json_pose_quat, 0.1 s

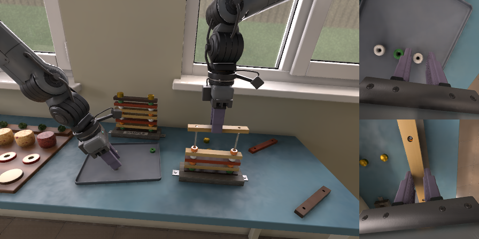R 277 8 184, -4 -5 -100, -100 0 4, 21. L 272 307 37, 19 -40 -90, -91 -42 0, 30. Base. Camera -188 110 429, 89 0 -45, 4 -100 6
{"right": {"position": [0.277, 0.008, 0.184], "rotation": [0.031, 0.705, -0.708, 0.001], "gripper": 0.021}, "left": {"position": [0.272, 0.307, 0.037], "rotation": [0.120, 0.821, -0.524, 0.190], "gripper": 0.030}, "base": [0.000, 0.000, 0.000]}

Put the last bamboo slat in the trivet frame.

{"right": {"position": [0.277, 0.008, 0.177], "rotation": [0.031, 0.708, -0.705, 0.001], "gripper": 0.000}, "left": {"position": [0.272, 0.306, 0.037]}}
